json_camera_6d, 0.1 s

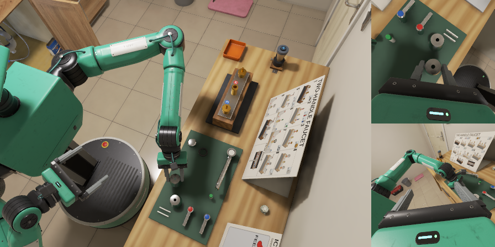R -280 121 809, 63 -51 59, 70 70 -15, 110. L -42 219 1091, 7 83 55, -100 5 7, 46. Base. Camera 1937, -7 -44 -90
{"right": {"position": [-0.280, 0.121, 0.809], "rotation": [0.336, -0.503, -0.796, 0.699, 0.700, -0.147], "gripper": 0.110}, "left": {"position": [-0.042, 0.219, 1.091], "rotation": [-0.029, 0.555, -0.831, -0.997, 0.046, 0.065], "gripper": 0.046}, "base": [0.000, 0.000, 0.000]}

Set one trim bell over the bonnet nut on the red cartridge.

{"right": {"position": [-0.281, 0.121, 0.809], "rotation": [0.335, -0.504, -0.796, 0.699, 0.700, -0.149], "gripper": 0.110}, "left": {"position": [-0.041, 0.193, 1.056], "rotation": [-0.010, 0.553, -0.833, -0.996, 0.065, 0.055], "gripper": 0.036}, "base": [0.000, 0.000, 0.000]}
